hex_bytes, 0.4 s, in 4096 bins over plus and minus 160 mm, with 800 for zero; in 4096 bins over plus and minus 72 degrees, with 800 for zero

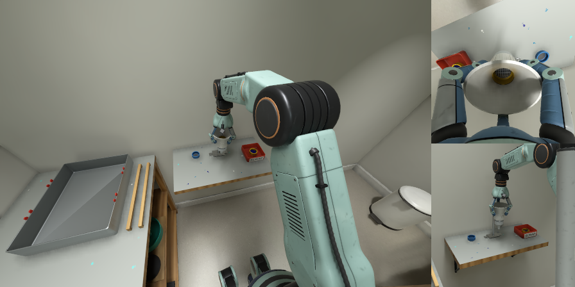R 33 476 536, 0 100 -1, -82 0 57, 59, tips 0 -37 147, 33 19 146, -33 19 146. Camera 658, 0 69 73, 100 0 0

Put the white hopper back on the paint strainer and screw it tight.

800800806800800838B8D8008547F67B67D47F584B7D37F5
